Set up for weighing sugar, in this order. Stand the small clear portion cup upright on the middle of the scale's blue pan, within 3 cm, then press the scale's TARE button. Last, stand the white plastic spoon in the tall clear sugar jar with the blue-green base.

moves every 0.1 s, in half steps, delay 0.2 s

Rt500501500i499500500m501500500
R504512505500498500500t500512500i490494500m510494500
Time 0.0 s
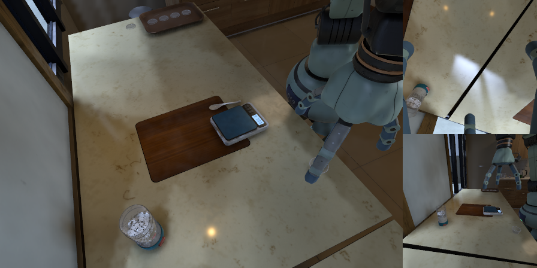C553 R549584304500600500539501408142t500418647i571541647m429541647e575517387

R512530514500496500500
R521548523500494500500t500511499i491495499m509495499
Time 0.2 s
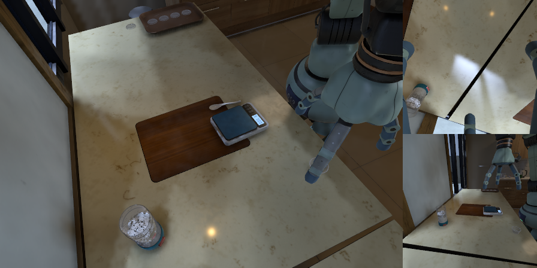C553 R549585304499600500539501408141t500421647i568539647m432539647e575517387

R528566533500492500500t500507499i491495499m509495499
R531580538500492500500t500506500i490495500m510495500
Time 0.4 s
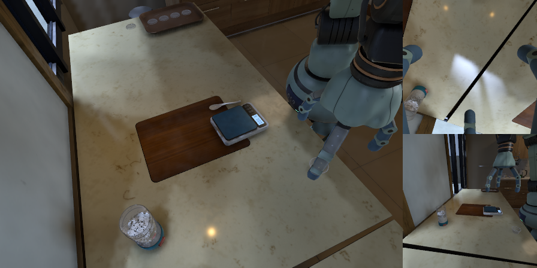C553 R551590306499600500541501409124t500430647i560535647m440535647e575516389

R533584539500492500500t500505500i490494500m510494500
R533584539500490500500t500505500i489494500m511494500
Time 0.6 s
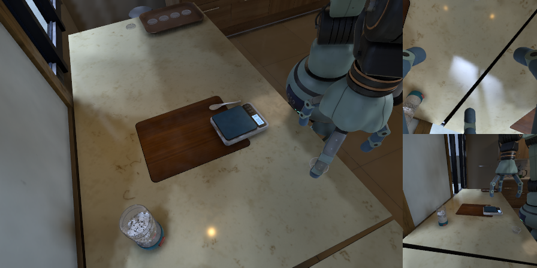C553 R554599311499600500544501410112t500435646i555532646m445532646e576514392

R533584539500490500500t500507500i490494500m510494500
R533582539501490498500t500508500i490494500m510494500
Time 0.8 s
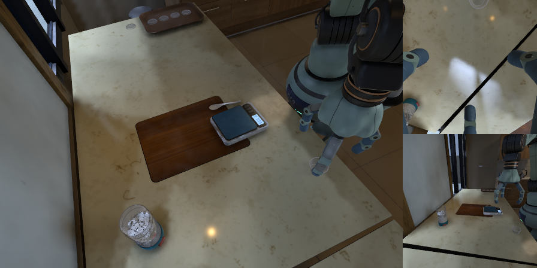C553 R558609315499600500548500412101t500438647i549528647m451528647e577514394

R533582539501490498500t500509500i496497500m504497500
R533584539498490499500t500509500i496497500m504497500
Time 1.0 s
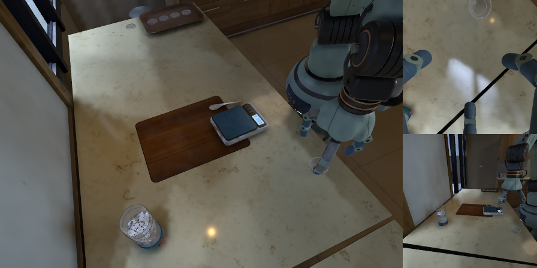C553 R562618320500600500551501414089t500442647i543525647m457525647e577513394

R533586539498490499500t500509500i496498500m504498500
R531580538500490500500t500505500
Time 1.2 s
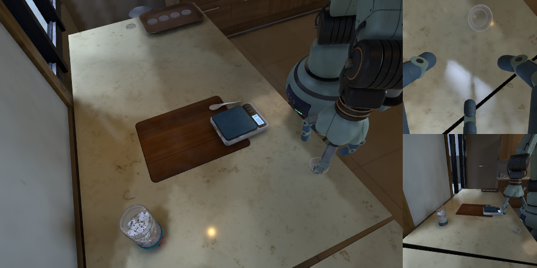C553 R566627324500600500554500416082t500448647i541523647m459523647e577513394

R531576535500492500500t500508499i488493498m512493498
R526562529500494500500t500504500i499499500m501499500
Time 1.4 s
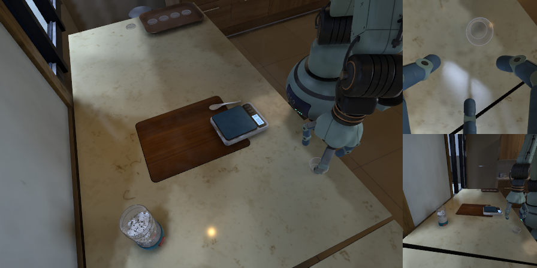C553 R569636328500600500557500418075t500453647i538522647m462522647e577514392

R517544520500494500500t500511498i488493497m512493497
R510526513t500500501i505503501m495503501
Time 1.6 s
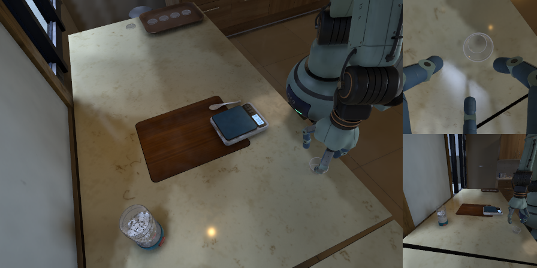C553 R572643332500600500559500420063t500457646i533519646m467519646e577515389

R504510505
Rt500496501
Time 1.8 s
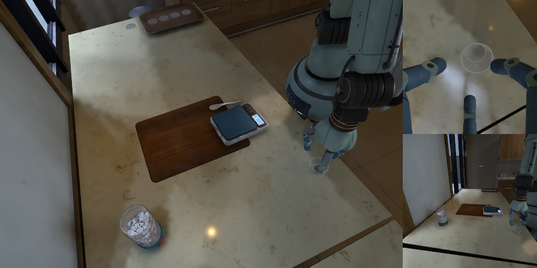C553 R573647333500600500561500421056t500461646i530517645m470517645e577516388

Ri503502500m497502500
hold
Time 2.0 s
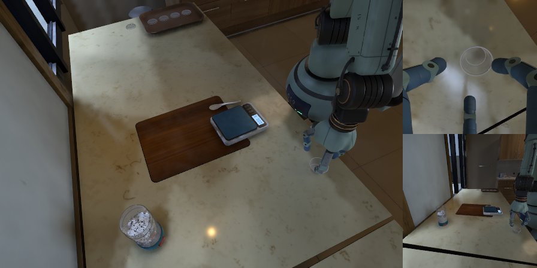C553 R574647333500600500561500421069t500457647i536521647m464521647e577516388

R506512499
R513530500
R514542498
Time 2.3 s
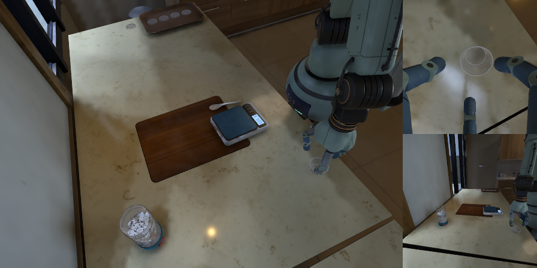C553 R574647333500600500561500421070t500457647i537521646m463521646e577517387

R511548498t500501500i499499500m501500500
R506544499t500505500i496498500m504498500
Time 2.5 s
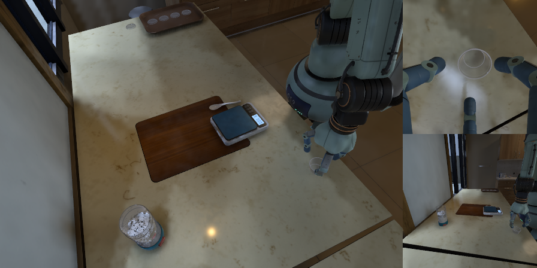C553 R575651333500600500561500420070t500457647i537521646m463521646e576518383

R503534500
R500520500t500505500i496498500m504497500
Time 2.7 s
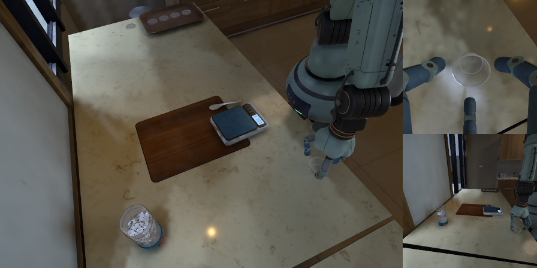C553 R576656333500600500561500421069t500457647i537521646m463522646e576521379

Rt500504500i496498500m504497500
hold
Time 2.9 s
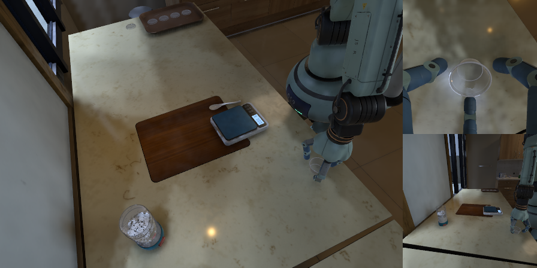C553 R577660333500600500561500421063t500461647i534520646m466520646e575522377

Rt500504499i495497499m504498499
Rt500505500i496497500m504498500
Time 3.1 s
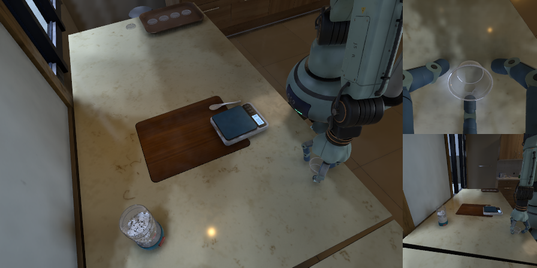C553 R576660333500600500561500421058t500464647i532519646m468518646e575522377

Rt500505500i496498500m504498500
Rt500504501i497498501
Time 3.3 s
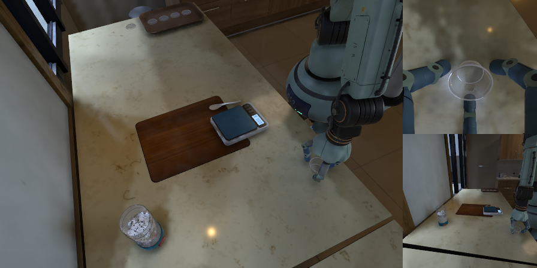C553 R576660333500600500561500421053t500466646i530517646m470517646e575522377

Rt500505500i496498500m504498500
Rt500505500i496498500m504498500
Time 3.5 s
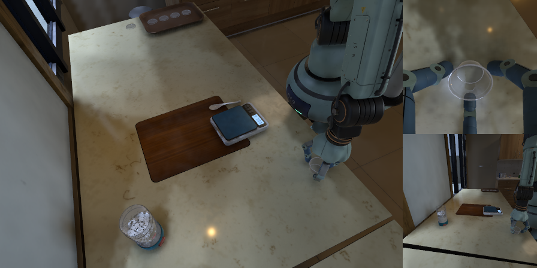C553 R576660333500600500561500421048t500469646i528516646m472516646e575522377

Rt500501500i499499500m500500501
Rt500503499i495497499m504498499
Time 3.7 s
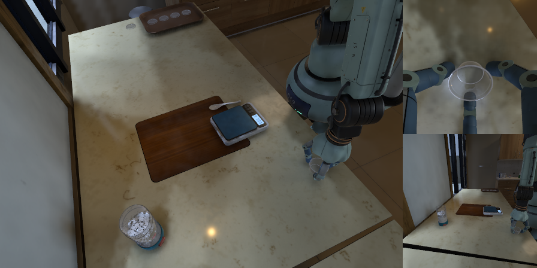C553 R576660333500600500561500421045t500471647i526516647m473516646e575522377

Ri495497498
Rt500505498i495497498m505497498
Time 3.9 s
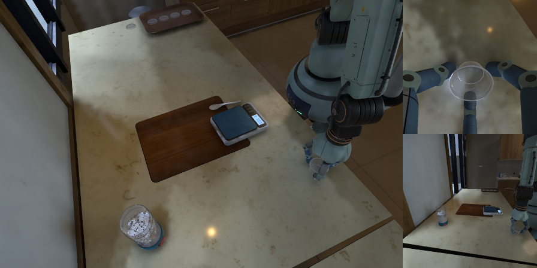C553 R576660333500600500561500421043t500472647i526515647m473516647e575522377

Rt500504499i497498499
hold
